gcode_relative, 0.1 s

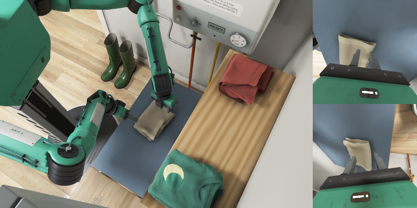R 472 67 985, 49 15 -86, -87 18 -46, 56. L 602 174 970, 7 -11 -99, 97 -21 9, 30. Base. Camera 816 -273 2142, -20 35 -91, 92 38 -6

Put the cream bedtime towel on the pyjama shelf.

T1 G91 G1 X3.8 Y2.3 Z-1.0 A0.1 B1.8 C0.0 S56.0
T2 G91 G1 X-14.7 Y1.5 Z0.7 A-0.9 B-1.2 C0.0 S42.9
